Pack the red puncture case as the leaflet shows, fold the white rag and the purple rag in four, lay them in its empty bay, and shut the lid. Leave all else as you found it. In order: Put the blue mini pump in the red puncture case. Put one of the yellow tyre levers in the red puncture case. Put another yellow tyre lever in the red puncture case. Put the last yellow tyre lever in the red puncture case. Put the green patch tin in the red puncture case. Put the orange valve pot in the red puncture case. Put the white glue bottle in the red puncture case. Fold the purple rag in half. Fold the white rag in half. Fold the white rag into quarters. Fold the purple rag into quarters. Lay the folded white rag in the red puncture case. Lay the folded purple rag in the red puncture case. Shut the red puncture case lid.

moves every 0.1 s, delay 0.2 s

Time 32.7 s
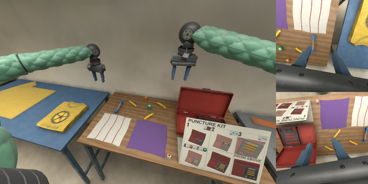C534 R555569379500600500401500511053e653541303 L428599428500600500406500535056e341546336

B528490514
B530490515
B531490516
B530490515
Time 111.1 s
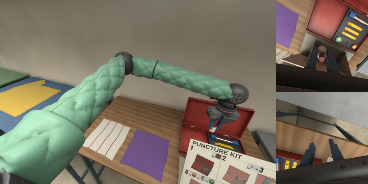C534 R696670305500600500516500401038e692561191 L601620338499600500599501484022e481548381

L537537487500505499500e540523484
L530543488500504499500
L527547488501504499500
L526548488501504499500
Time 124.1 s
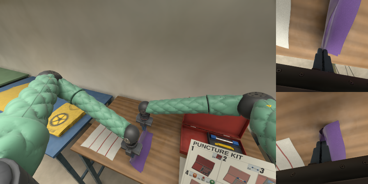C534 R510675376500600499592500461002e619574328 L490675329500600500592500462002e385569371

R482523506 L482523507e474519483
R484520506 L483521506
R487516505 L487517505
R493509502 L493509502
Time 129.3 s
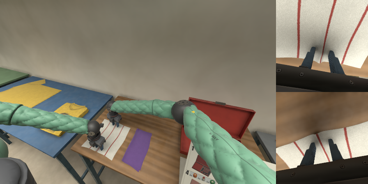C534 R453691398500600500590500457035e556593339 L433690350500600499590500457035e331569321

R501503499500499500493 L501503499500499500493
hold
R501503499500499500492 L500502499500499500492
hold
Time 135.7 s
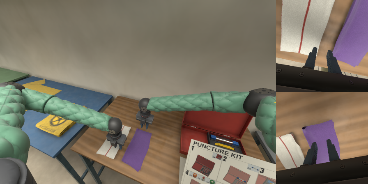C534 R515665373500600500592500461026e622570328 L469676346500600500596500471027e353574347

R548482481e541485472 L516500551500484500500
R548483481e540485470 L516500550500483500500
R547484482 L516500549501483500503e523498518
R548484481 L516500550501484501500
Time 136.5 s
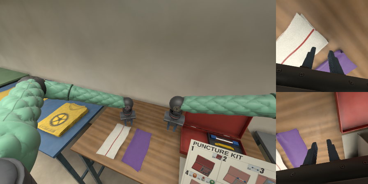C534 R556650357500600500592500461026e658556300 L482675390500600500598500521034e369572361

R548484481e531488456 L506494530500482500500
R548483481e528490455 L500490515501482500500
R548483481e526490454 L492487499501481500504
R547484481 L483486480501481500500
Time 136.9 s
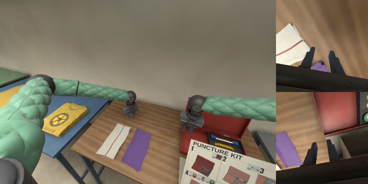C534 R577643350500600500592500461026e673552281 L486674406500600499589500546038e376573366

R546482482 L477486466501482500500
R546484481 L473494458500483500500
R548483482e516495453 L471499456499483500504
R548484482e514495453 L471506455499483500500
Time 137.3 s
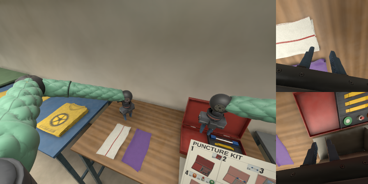C534 R598635342500600500592500461026e684548260 L478668397500600501572499569042e367571360

R547484482e511498455 L472511456500483500500
R547484481e510500454 L473514459500484500500
R548483481e508500454 L475515464499486500500
R547483481 L481513472499489500500
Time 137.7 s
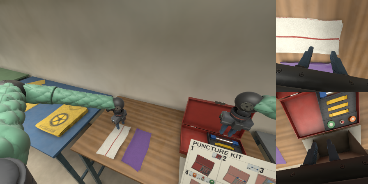C534 R619627335500600500592500461026e691546238 L466670378500600501552499586046e353571349

R547484482 L487510481500493500500
R547484482 L494505489500497500500
R548483481e501502462
R548483481
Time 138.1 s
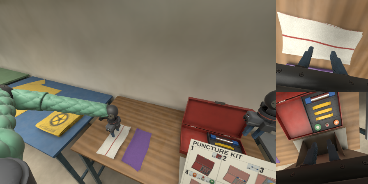C534 R639620327500600500592500461026e694547217 L459675368500600500539500592046e346573341

R546484482
R548483481
R546483481
R543484483
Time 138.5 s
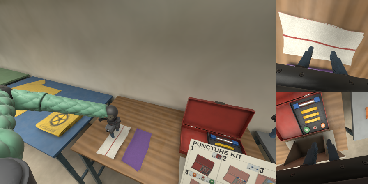C534 R660612320500600500592500461026e694549200 L459675368500600500539500592046e345573341

R538487485
R529490488
R520492491
R510496495
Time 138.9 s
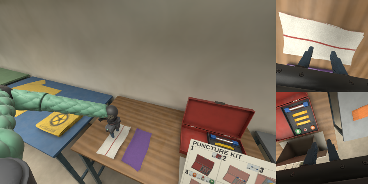C534 R678606313500600500592500461026e693552188 L459675368500600500539500592046e345573341

hold
hold
hold
hold
hold
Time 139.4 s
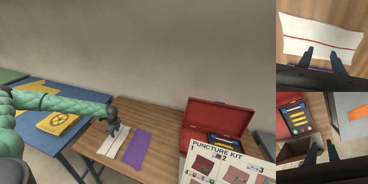C534 R683605311500600500592500461026e692553186 L459675368500600500539500592046e345573341

R498499500 L498500500
hold
R498500499 L499501499
hold
hold
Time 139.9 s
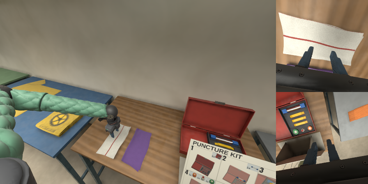C534 R682604311500600500592500461026e692553186 L458675368500600500539500592046e345573341

L499510499500500501503e505500506
L499520499500501501505
L500527499500502500500
L500530498500503500500
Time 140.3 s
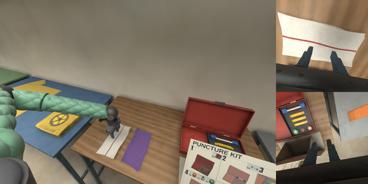C534 R682605311500600500592500461026e693553186 L458678368499600500539500592051e346573342

L499526498
L499519498500501500497
L500510499
L500504499500499500500
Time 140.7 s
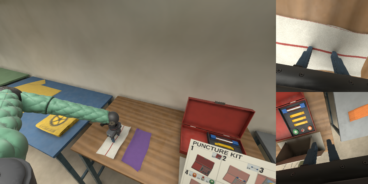C534 R682605311500600500592500461026e692553186 L458689367499600500542501591051e349577344

L499504499500499500490
L499504499500499500490
L499504499500499500490
L499504499500499500490
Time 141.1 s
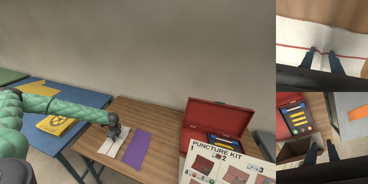C534 R682605311500600500592500461026e692553186 L459690368499600500541500591039e349578345

L499504499500499500490
L499504499500499500490
L499504499500499500490
L499504499500499500490
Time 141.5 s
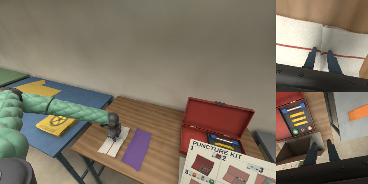C534 R682605311500600500592500461026e692553186 L459690368499600500540500592021e349578345

hold
L499504499500499500494
L499504499500499500494
hold
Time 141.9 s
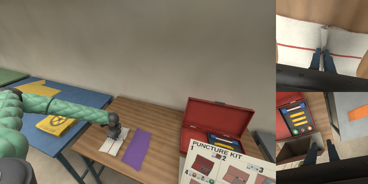C534 R682605311500600500592500461026e692553186 L459690368500600500539500592004e349578345

L499504499500499500500
L499503499
L498500499
L499496499
L499496499
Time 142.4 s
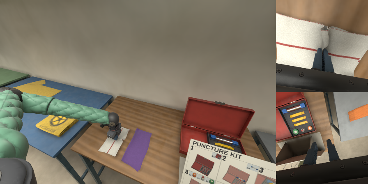C534 R682605311500600500592500461026e692553186 L459690368500600500538500593004e349578344

hold
hold
hold
L498490495
L496478491
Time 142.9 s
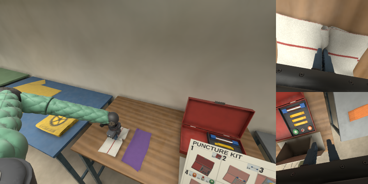C534 R682604311500600500592500461026e692553186 L458689367500600500538500593004e349578344

L494468487e488485490
Re500497503 L493460483
L493455481
L493455482499500500500
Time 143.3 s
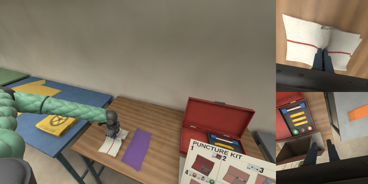C534 R682604311500600500592500461026e692553186 L457680364500600501538500593004e345574340

L497464492
L502476504
L507494518
L510511526
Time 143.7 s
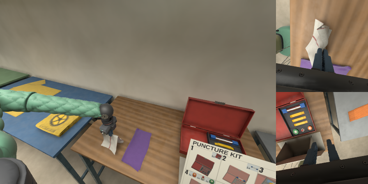C534 R682604311500600500592500461026e693552186 L455662358500600500538500593004e338568333

L512518529
L512518530e519504522
L512517529
L511518528
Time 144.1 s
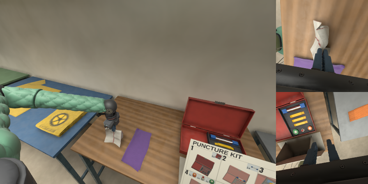C534 R682605311500600500592500461026e692552186 L459663368499600499538501593004e343569339

L511520527
L510522527
L510523524
L509524523e520509516
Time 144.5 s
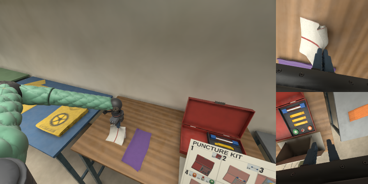C534 R682605311500600500592500461026e692552186 L464672381499600499538501593004e352572348

L508524521e519508515
L507523517e516509512
L506521514e514509510
L504517512e512507508
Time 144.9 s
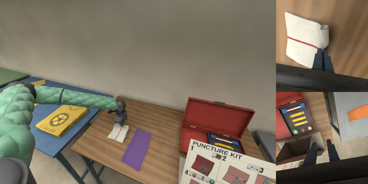C534 R682605311500600500592500461026e692552186 L468682391500600499538501593004e360576354

L502510506
hold
hold
hold
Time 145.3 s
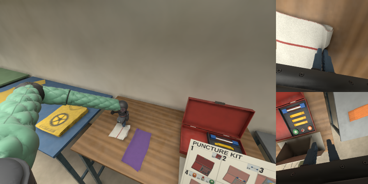C534 R682605311500600500592500461026e692552185 L471689396500600500538501593004e364579358

hold
hold
L499501499500500500514
L499500499
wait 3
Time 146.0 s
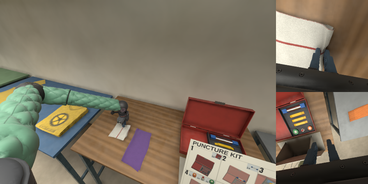C534 R682605311500600500592500461026e692552186 L471689396500600500538500593018e365579358

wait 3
L502496506
L504491513500500500504
L505482513
L504475505500500500511
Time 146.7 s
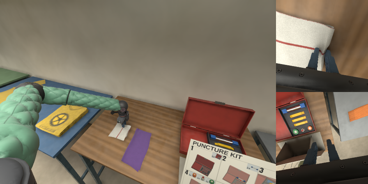C534 R682605311500600500592500461026e692552186 L471688397500600500538500593018e365579358

L509473490
L514478475500501500505e500492502
L520487463e505495505
L524496457500500500504
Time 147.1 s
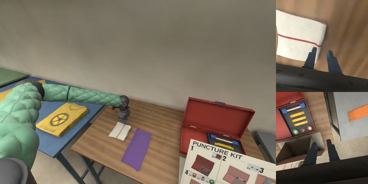C534 R682605311500600500592500461026e692552185 L474679399500600500538501593029e365576358

L526501454
L526501453500500500505
L524501454
L525501454500500499503e521507512
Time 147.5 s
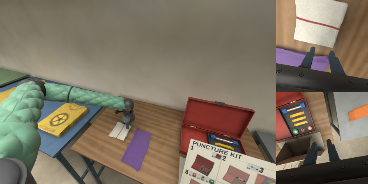C534 R682605311500600500592500461026e692552186 L484675382500600500538500592038e368576361

L523501458e521509511
L520500463e521510510
L515501470499501500500
L511500479
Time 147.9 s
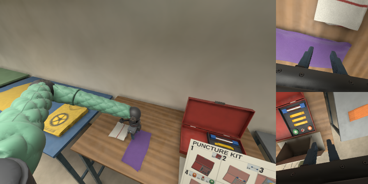C534 R682605311500600500592500461026e692552186 L495675363500600501538499592046e376580365

L505500489
L501500497500500500503
hold
hold
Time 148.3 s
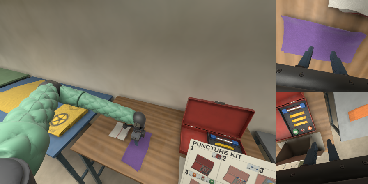C534 R682605311500600500592500461026e692552186 L500675353500600500539500592046e382582368

L498501499
hold
hold
hold
L500510500500501499500
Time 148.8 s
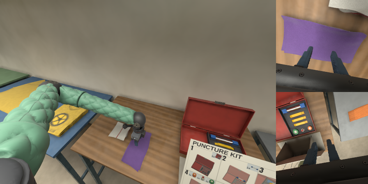C534 R682605311500600500592500461026e692552186 L500675353500600500539500592049e382583368

L500520500500503499503
L500528499500504500500
L500530500500504500500
L499526499e507510501
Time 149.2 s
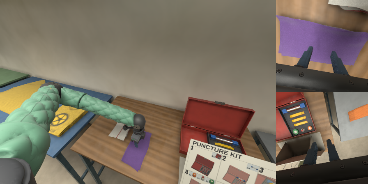C534 R682605311500600500592500461026e692552186 L501681353500600500542500591049e382585368

L499519499501501499496
L499509500
L499504499500500500490
L499504500500499500500
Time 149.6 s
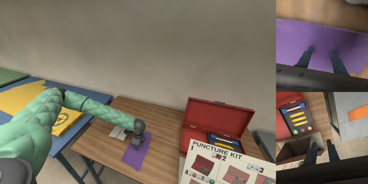C534 R682605311500600500592500461026e692552186 L501690353501600500544500590048e385589368

L499504500500499500490
L498504500500499500500
L498504499500499500490
L498504499500499500490
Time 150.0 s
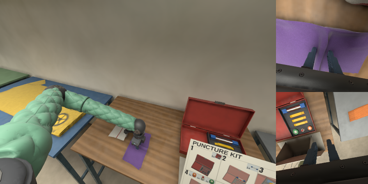C534 R682605311500600500592500461026e692552186 L501690353500600500544500590031e385589368

L499504499500499500490
L499504499500499500490
L498504499500499500496
hold
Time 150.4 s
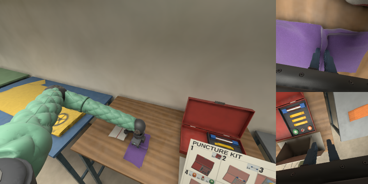C534 R682605311500600500592500461026e692552186 L501690353500600500542500591012e385590368

L498504499500499499495
L498504499500499500495
L499504499500499500495
L499504500500499500495
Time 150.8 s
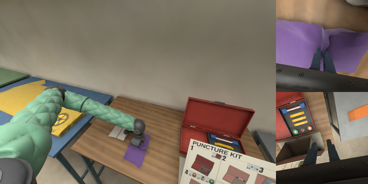C534 R682605311500600500592500461026e692552186 L501690353501600500541500591009e384590368

hold
L498500500500499500500
L498496500
L499497499
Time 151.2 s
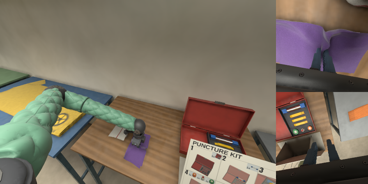C534 R682605311500600500592500461026e692552186 L501690353500600500540500592007e385590368

L499499499
hold
hold
hold
L499505499
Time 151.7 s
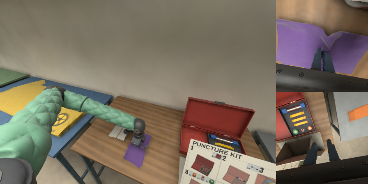C534 R682604311500600500592500461026e692552186 L501689353500600500540500592006e384589368

L499508499500500500506
L499507500
L499505500500500500508
hold
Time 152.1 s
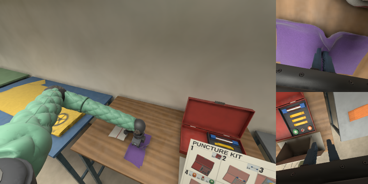C534 R682605311500600500592500461026e692552186 L501690353500600500540500592006e384590368

L498505500500500500517
hold
L498505500500500500525
hold
L499504499500500500509
hold
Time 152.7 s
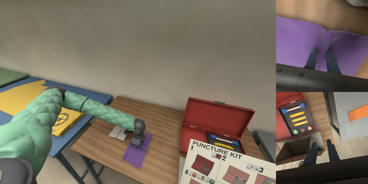C534 R682605311500600500592500461026e692552186 L501690354500600500540500592031e384590368

L498504499500499500509
L498504499500500500500
L498504500500501500505
L499504500500500500500
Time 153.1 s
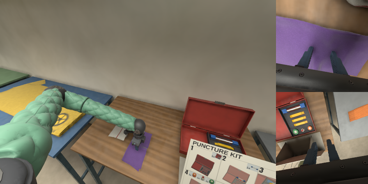C534 R682605311500600500592500461026e692552186 L501690353500600500539500592047e384590368

hold
hold
L498503499
L498495499
L498485500
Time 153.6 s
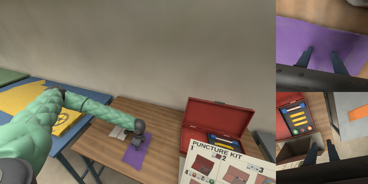C534 R682605311500600500592500461026e692552186 L501690353500600500540500592052e385590368

L499475500e497486502
L499472499e497482503
L500475500e497486502
L499482499
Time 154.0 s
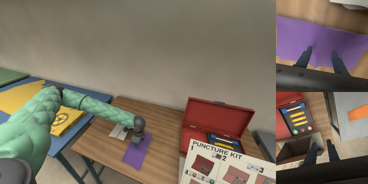C534 R682604311500600500592500461026e692552186 L501682353500600500540500592052e383587368

L499490499
hold
hold
L499501500
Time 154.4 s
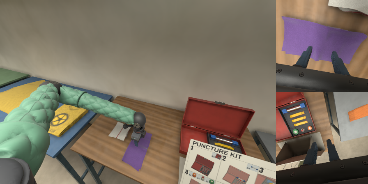C534 R682605311500600500592500461026e692552186 L501675353500600500540500592052e382583368

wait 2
L499510499500501499500
L499520499500503499500
L499528499500503500500
L499530500500503500500
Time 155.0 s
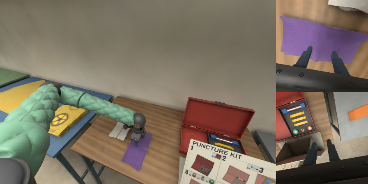C534 R682605311500600500592500461026e692552186 L501678353501600500541500591052e382584368

L499526499
L499518499501501500495
L499510499
L499504499500499500490e503499502
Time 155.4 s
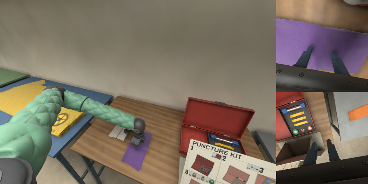C534 R682605311500600500592500461026e692552186 L501690353500600500544500590052e384589368

L499504500500499500490
L499505500500499500490
L498505500500499500490
L498504499500499499490
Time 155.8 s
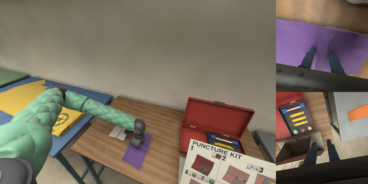C534 R682605311500600500592500461026e692552186 L501690353500600500544500590034e385590368

hold
L498505499500499500490
hold
L498505500500499500493
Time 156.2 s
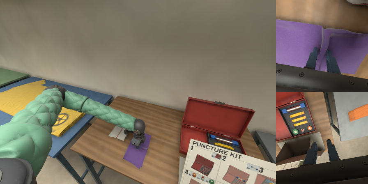C534 R682605311500600500592500461026e692552186 L501690353501600500543500590016e385590368

hold
L498505500500499500495
L498505500500498500495
hold
